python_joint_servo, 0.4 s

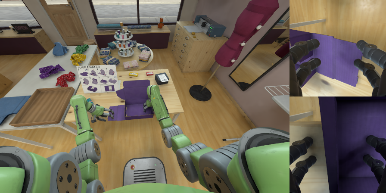R joints -12 14 19 68 136 126 56, 540 -92 16, 0 1 -100, -3 100 1, 85, tips 18 -48 147, 18 54 146, -18 53 146, -18 -47 146. L joints 24 -19 75 41 74 -134 -58, 459 256 75, 1 -43 -90, -2 90 -43, 59, tips 18 38 147, 18 -38 147, -18 -38 146, -18 38 147. Torso joints 739. Base. Camera 104 -3 778, 61 -4 -79, -7 -100 0
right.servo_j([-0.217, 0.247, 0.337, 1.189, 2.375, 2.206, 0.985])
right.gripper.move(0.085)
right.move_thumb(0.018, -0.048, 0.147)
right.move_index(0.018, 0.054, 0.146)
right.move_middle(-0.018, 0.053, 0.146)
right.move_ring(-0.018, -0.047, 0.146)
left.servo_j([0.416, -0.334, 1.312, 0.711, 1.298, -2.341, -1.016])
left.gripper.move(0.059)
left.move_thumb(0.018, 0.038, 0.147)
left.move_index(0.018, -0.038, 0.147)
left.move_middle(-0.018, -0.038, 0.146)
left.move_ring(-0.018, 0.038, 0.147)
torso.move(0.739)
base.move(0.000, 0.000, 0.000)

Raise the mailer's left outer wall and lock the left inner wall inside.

right.servo_j([-0.231, 0.255, 0.319, 1.172, 2.354, 2.176, 1.017])
right.gripper.move(0.070)
right.move_index(0.018, 0.045, 0.148)
right.move_middle(-0.018, 0.047, 0.147)
right.move_ring(-0.018, -0.047, 0.147)
left.servo_j([0.478, -0.384, 1.190, 0.756, 1.276, -2.245, -1.174])
